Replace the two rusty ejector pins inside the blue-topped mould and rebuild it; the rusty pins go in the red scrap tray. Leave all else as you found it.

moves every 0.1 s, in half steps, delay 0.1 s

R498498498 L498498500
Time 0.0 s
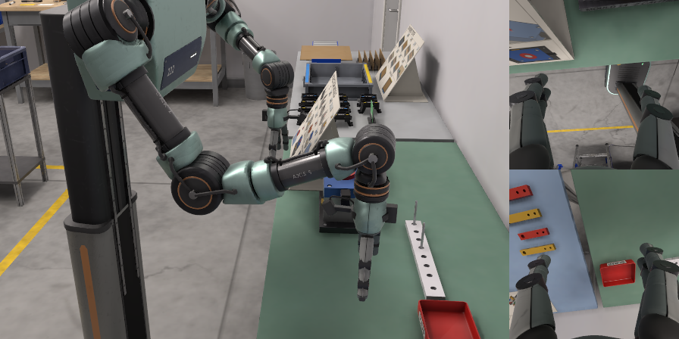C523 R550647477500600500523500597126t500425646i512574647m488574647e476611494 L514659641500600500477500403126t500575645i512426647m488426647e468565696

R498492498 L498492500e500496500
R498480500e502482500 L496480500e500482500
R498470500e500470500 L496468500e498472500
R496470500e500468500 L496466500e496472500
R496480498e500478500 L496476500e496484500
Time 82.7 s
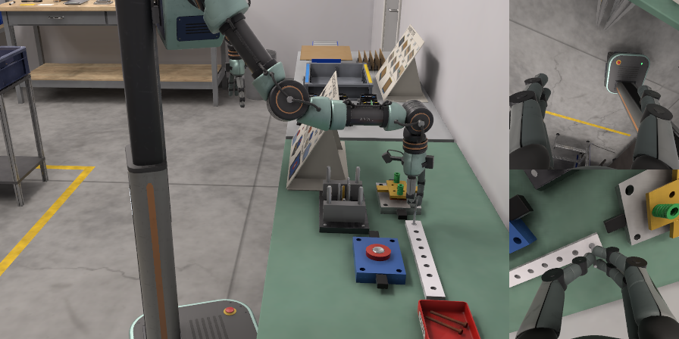C523 R602673594508600504542493591000t500493645i512506645m488508647e518603589 L481655769500600500525500403126t500575645i512426647m488426647e415562797

R500490500
R500478500
R498462499
R498450499
R498438499
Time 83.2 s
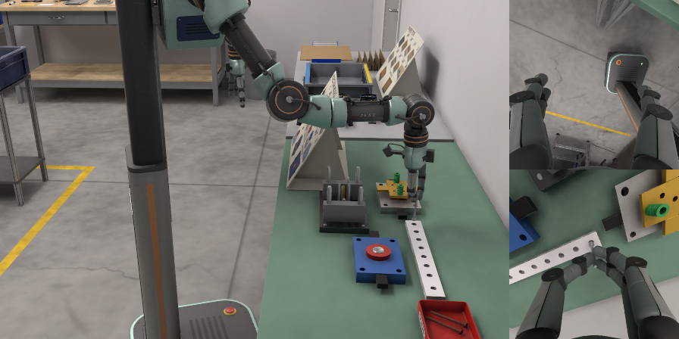C523 R602667594508600504542493591000t500493645i512506645m488508648e518603588 L481655769500600500525500403126t500575645i512426647m488426647e415562797

R498430499
R498430499
R500432498
R500448498
R498466499
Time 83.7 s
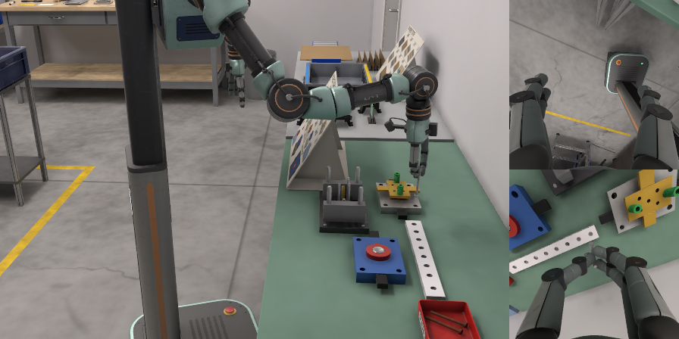C523 R602650594508600504542493591000t500493645i512506645m488508648e518601584 L481655769500600500525500403126t500575645i512426647m488426647e415562797

R498484499
hold
hold
R489496505
R476492512502500500500
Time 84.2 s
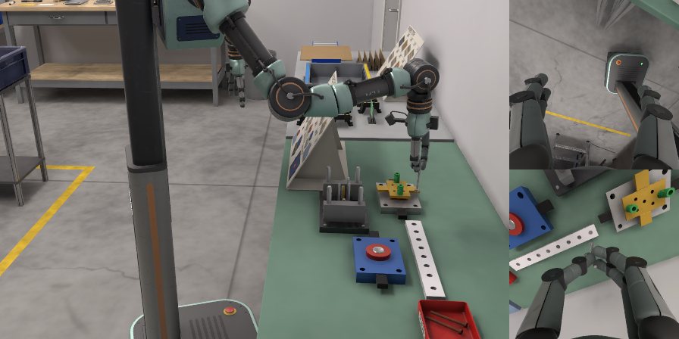C523 R602647594508600504542493591000t500493645i512506645m488508648e519600583 L481655769500600500525500403126t500575645i512426647m488426647e415562797

R458488521
R439484530
R423482540501500498500
R415480546
R407482550
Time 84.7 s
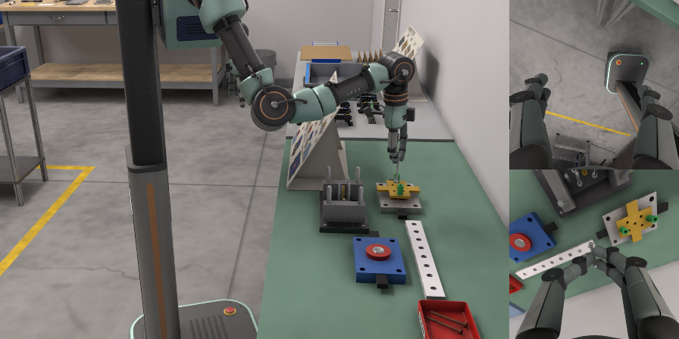C523 R587643602509599505542492590000t500493645i512506645m488508648e509604579 L481655769500600500525500403126t500575645i512426647m488426647e415562797

R407488550500500498500
R409494550501498498500
R409498550
R418506543502500500500
R436518534
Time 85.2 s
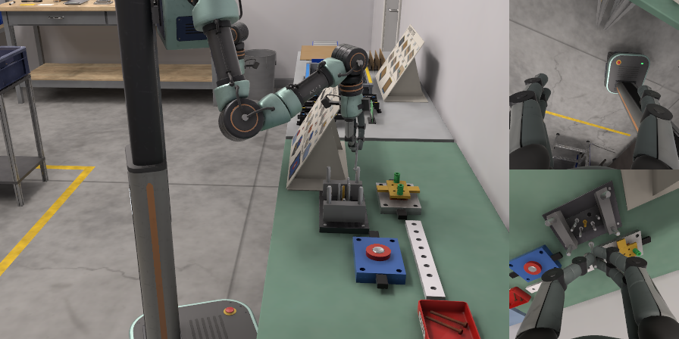C523 R563641615511599505541490591000t500493645i512506645m488508648e490611580 L481655769500600500525500403126t500575645i512426647m488426647e415562797

R454540524
R476556512
R489568505
R496568499
R497556497
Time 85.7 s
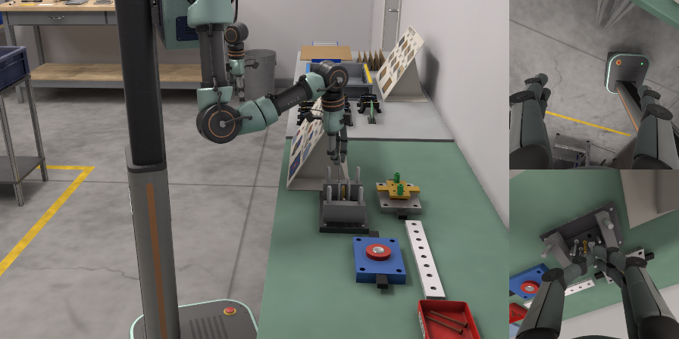C523 R554655620511599506541490591000t500493645i512506645m488508648e476616589 L481655769500600500525500403126t500575645i512426647m488426647e415562797

R498542499
R500530498
R500520498
R498510499
hold
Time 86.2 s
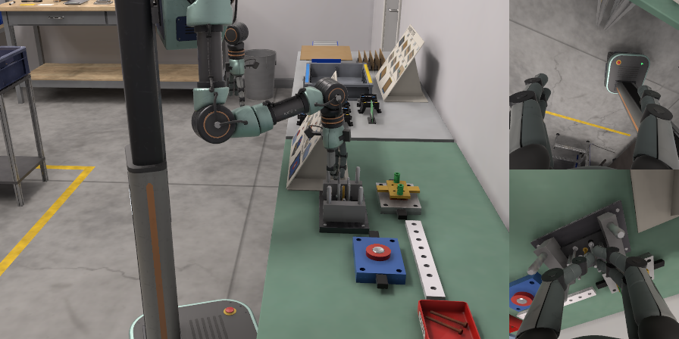C523 R554665620511599506541490591000t500493645i512506645m488508648e473617592 L481655769500600500525500403126t500575645i512426647m488426647e415562797

hold
hold
R500502498
R500506498
R500508498
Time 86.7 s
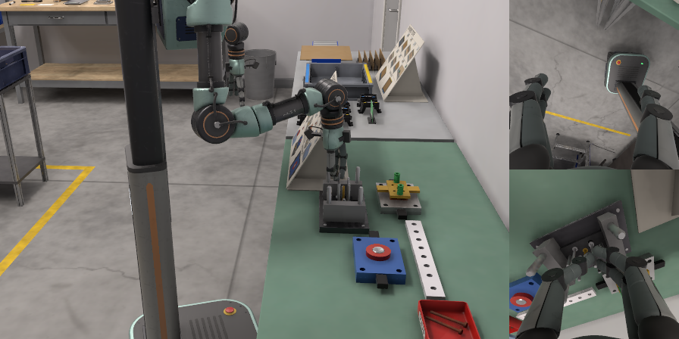C523 R554665620511599506541490591000t500493645i512506645m488508648e473617592 L481655769500600500525500403126t500575645i512426647m488426647e415562797

R500510498
R499510496
R498508499
R498506499500500498500
R498504499t500503499m500494497
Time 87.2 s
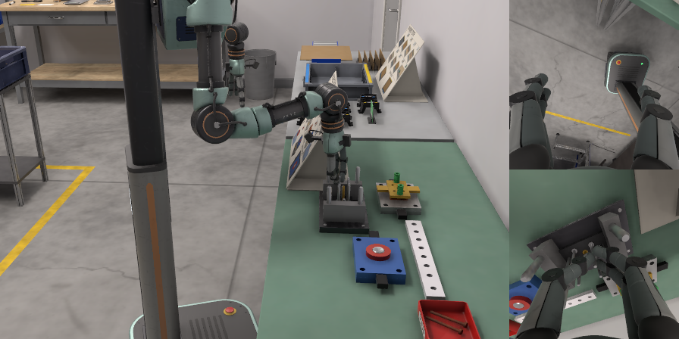C523 R554668620511599506541490591000t500493645i512506645m488508648e473617592 L481655769500600500525500403126t500575645i512426647m488426647e415562797

hold
hold
hold
R498500499t500502499m500497499
Rt500501500m500500501
Rt500498500i500502500m500502500
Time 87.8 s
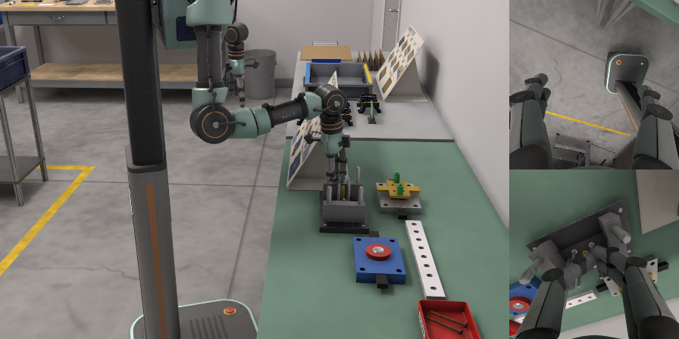C523 R554669620512599505541490591000t500492646i512506645m488508647e472617593 L481655769500600500525500403126t500575645i512426647m488426647e415562797

R500500498t500497500i500503500m500502499
Rt500495500i500505500m500503499
R500500498t500492500i500508501m500507500
Rt500494500i500505501m500506500
R498498499i500504501
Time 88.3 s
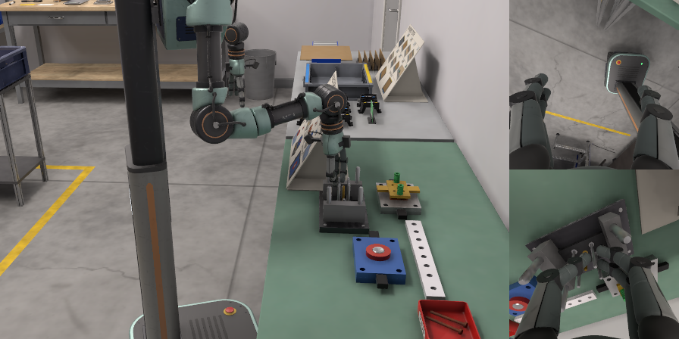C523 R554669620512599505541490591010t500485646i512513646m488513647e472617593 L481655769500600500525500403126t500575645i512426647m488426647e415562797

R498488499
R498474499
R500460498
R500450498
R501450498
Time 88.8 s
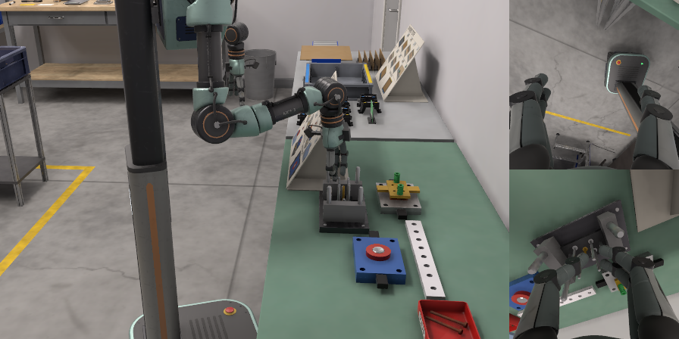C523 R554663620512599505541490591015t500483646i512515646m488516647e473617592 L481655769500600500525500403126t500575645i512426647m488426647e415562797

R504458499500504500500t500496500i500504500m500503500
R513476503500512502500t500488500i500513500m500512500
R522492505501518504500t500480500i500520500m500520500
R533498510501526504500t500476500i500525500m500525500
R542500510501532504500t500474500i500527500m500527500
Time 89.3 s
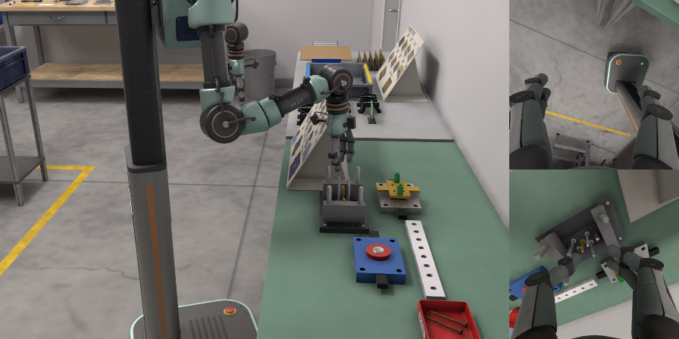C523 R558656621511599504550491586044t500468646i512530647m488530647e478617592 L481655769500600500525500403126t500575645i512426647m488426647e415562797

R546500511501536504500t500473500i500528500m500527500
R548500511501538504500t500472499i500527499m500525499
R546500511500538502500t500480500i500519500m500519500
R547498513500538502500i500514499m500515499
R548498511501538504500t500494499
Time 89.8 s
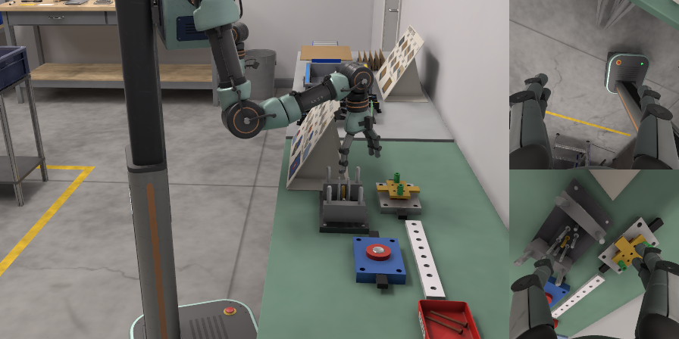C523 R571656625508600502577492563122t500429646i512569647m488568647e491617601 L481655769500600500525500403126t500575645i512426647m488426647e415562797

R548500511501536504500t500496499
R548500511500536502500t500498499
R548498511500538502500t500499500
R546498511501538504500
R546500511501538504500
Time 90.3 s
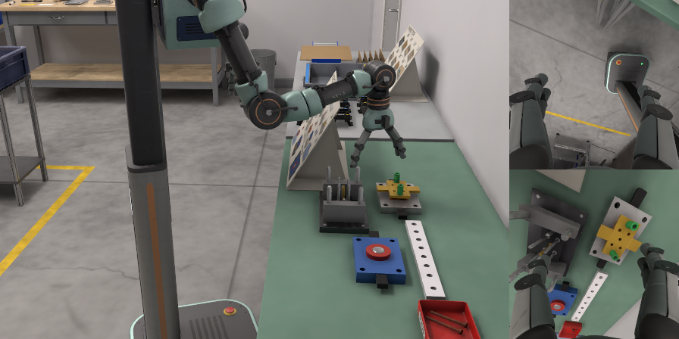C523 R585656628505600500594496533126t500425645i512574646m488574647e505613609 L481655769500600500525500403126t500575645i512426647m488426647e415562797

R546500511501536504500
R548500511502536501500
R542506510502532501500
R535516508500528502500
R524532504500520502500
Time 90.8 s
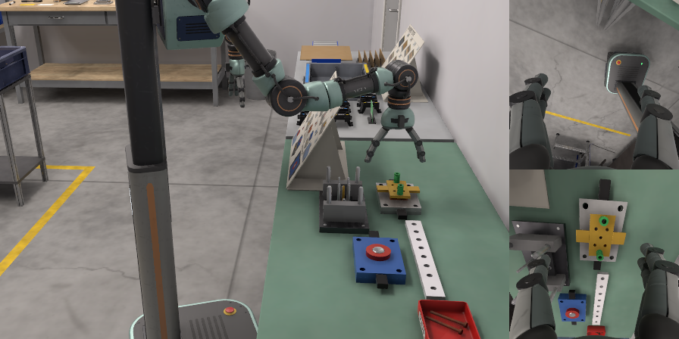C523 R597658632501600500600499500126t500425646i512574646m488574647e518606614 L481655769500600500525500403126t500575645i512426647m488426647e415562797

R515546502500512500500
R506542500500506498500
R500530500
R498514499
hold
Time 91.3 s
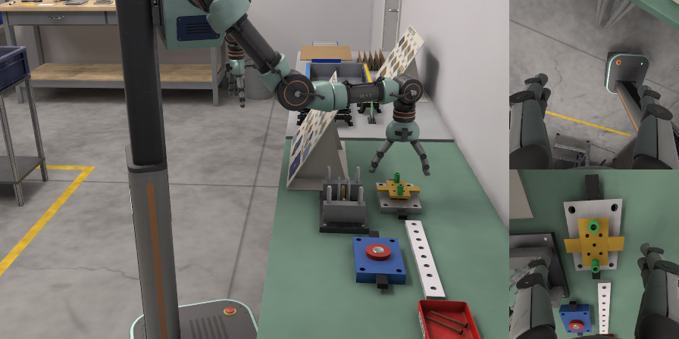C523 R600668633500600500600500492126t500425646i512574646m488574647e522603616 L481655769500600500525500403126t500575645i512426647m488426647e415562797

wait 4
R499498496
hold
hold
hold
R498508499
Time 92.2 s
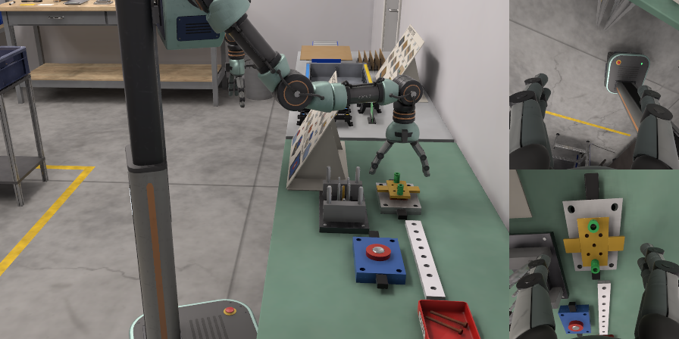C523 R600668632501600500600499492126t500425646i512574646m488574647e522603616 L481655769500600500525500403126t500575645i512426647m488426647e415562797

R498518499
R500534498502500501500
R500546500
R500544498
R498536499t500504500i500495500m500496500
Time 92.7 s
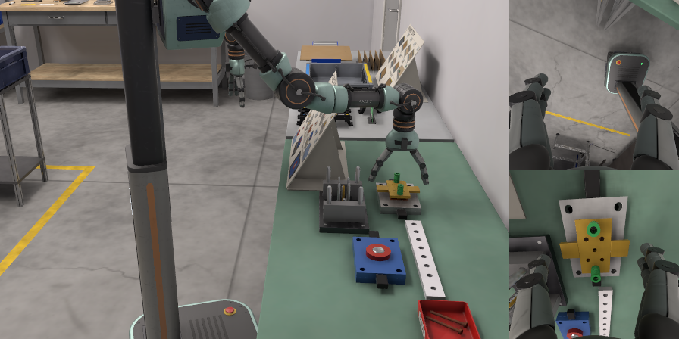C523 R600675632499600501600501492126t500425646i512574646m488574647e524602617 L481655769500600500525500403126t500575645i512426647m488426647e415562797

R498524499t500512500i500487500m500488500
R498516499i500488500m500488500
R500508498t500504500i500500501m500501500
Rt500504503i500497503m500499502
Rt500512505i500491504m500492504
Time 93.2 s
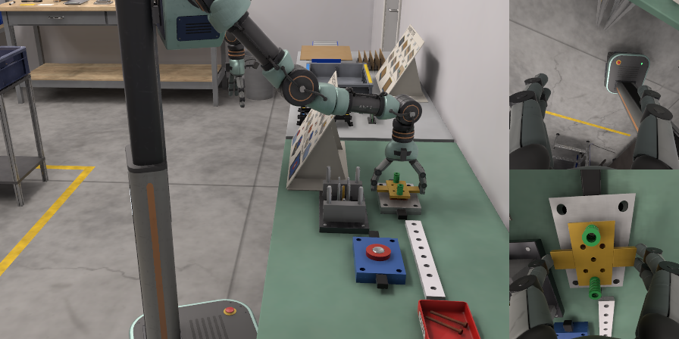C523 R601682632500600501600500492117t500432645i512566646m488567646e526601617 L481655769500600500525500403126t500575645i512426647m488426647e415562797

Rt500515504i500486503m500488503
Ri500488502
Rt500517503i500487502m500488502
Rm500489502
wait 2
R498496499
R500490498
R500482498
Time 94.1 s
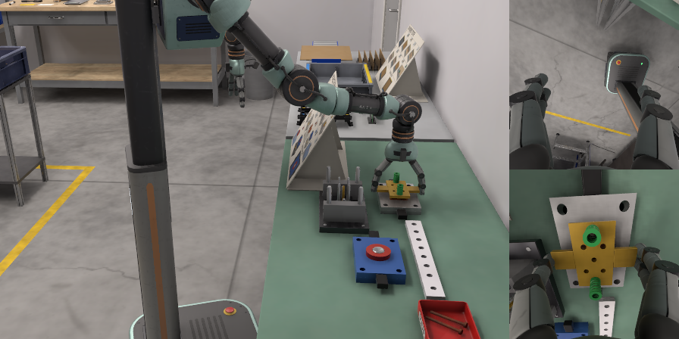C523 R600682632499600501600501492115t500433647i512566648m488566648e526601617 L481655769500600500525500403126t500575645i512426647m488426647e415562797

R500470498
R497454497
R495434497
R486422493
R477416489
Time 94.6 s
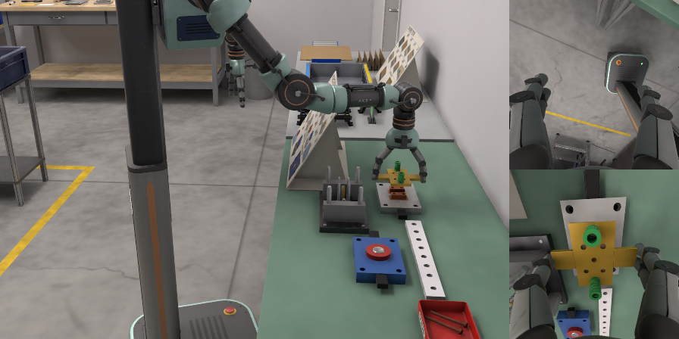C523 R600670632500600501600500492115t500433647i512566648m488566648e523603616 L481655769500600500525500403126t500575645i512426647m488426647e415562797

R458430480
R439450472
R421472464
R410486461
R407496457
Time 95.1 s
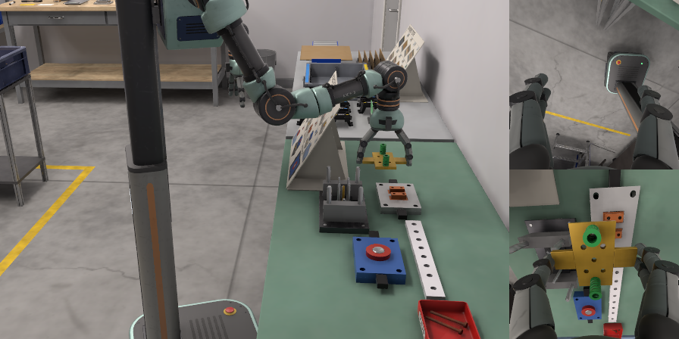C523 R585657626500600501600500492115t500433647i512566648m488566648e511611608 L481655769500600500525500403126t500575645i512426647m488426647e415562797

R409500459500502502500
R414502460
R423502466
R442512473
R460522481
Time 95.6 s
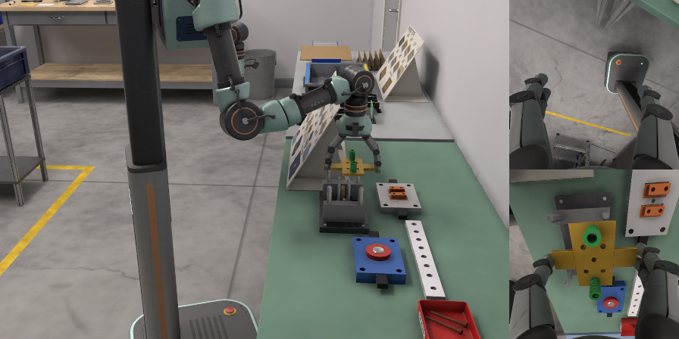C523 R563657616500600501600500491115t500433647i512566648m488566648e490616593 L481655769500600500525500403126t500575645i512426647m488426647e415562797

R479524491
R493520498
R498512500
hold
hold
